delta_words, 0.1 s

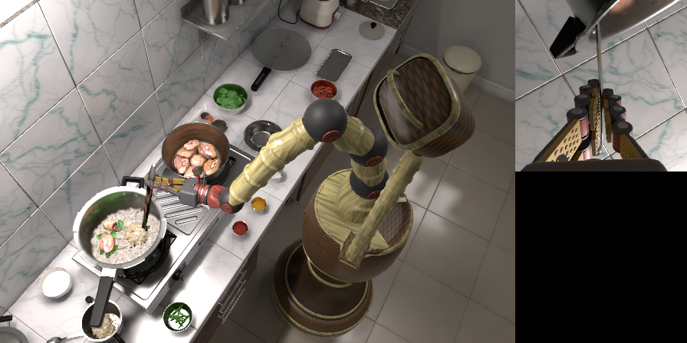R -288 1254 710, -94 15 29, -33 -44 -83, 4. Base. Camera 1618, 4 85 52, 100 -4 0

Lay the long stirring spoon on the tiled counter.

R up 3 near 3 tipaway 1 close 4 B500500500
